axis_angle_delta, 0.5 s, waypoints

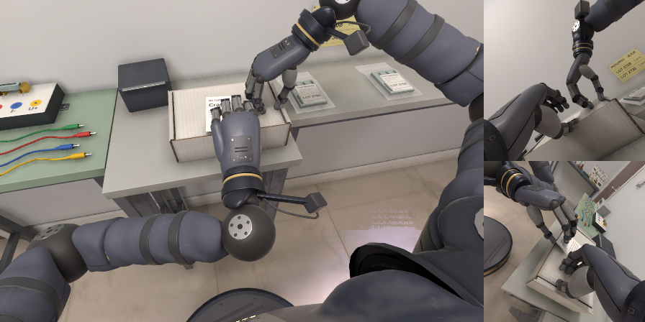R 457 -244 87, 0 0 -100, 21 98 0, 18, tips 14 31 124, 21 64 125, 4 64 125, -13 64 122, -27 66 110. L 423 -165 102, 82 -26 -50, -48 16 -86, 27, tips 15 -24 125, 21 -66 125, 4 -66 126, -12 -66 121, -27 -68 109. Base. Head -24 53. Camera 117 -30 423, 55 -24 -80, -40 -92 0

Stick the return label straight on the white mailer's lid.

right position: 0.0 0.0 -0.2; rotation: 0.36 0.93 -0.09 0.2; gripper: 1.9; thumb: 0.2 -0.1 0.0; index: -0.1 0.0 0.0; middle: 0.0 0.0 0.1; ring: 0.0 0.0 0.0; little: 0.0 0.0 0.0
left position: 0.9 0.2 0.4; rotation: 0.23 -0.95 0.23 0.2; gripper: 2.2; thumb: 0.0 -0.6 -0.1; index: 0.0 0.0 0.0; middle: 0.0 0.0 0.0; ring: 0.0 0.0 0.0; little: 0.0 0.0 0.0
base: 0.0 0.0 0.0
